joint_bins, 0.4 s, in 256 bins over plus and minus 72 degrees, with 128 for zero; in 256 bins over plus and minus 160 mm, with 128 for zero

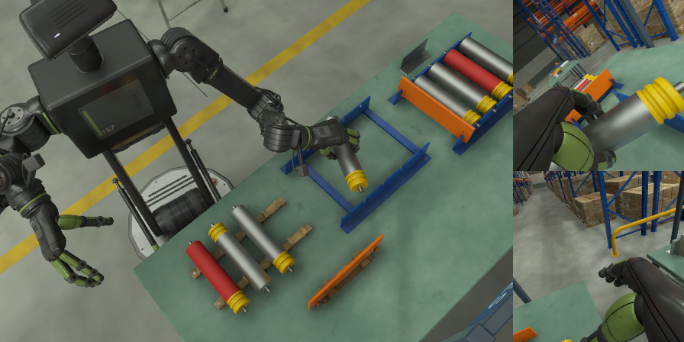R joints 91 51 -48 124 -118 91 -71, 482 -145 423, 42 61 -67, 86 -50 9, 96, tips 15 -12 123, 21 106 124, 4 106 125, -13 107 122, -28 104 102. L joints 23 31 -4 117 -29 -115 55, 441 469 151, 12 37 -92, -22 -89 -39, 43, tips 15 -17 124, 25 -75 125, 6 -75 125, -10 -43 56, -22 -42 51. Torso joints 447. Base. Camera 907 37 1240, -44 16 -88, 50 86 -9

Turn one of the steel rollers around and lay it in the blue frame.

128 128 128 128 128 128 128 255 128 128 128 128 128 128 128 128 128 128 128 128 128 128 128 137 107 147 101 92 134 131 74 128 128 128 128 128 128 128 128 128 128 128 128 128 128 128 128 128 128 128
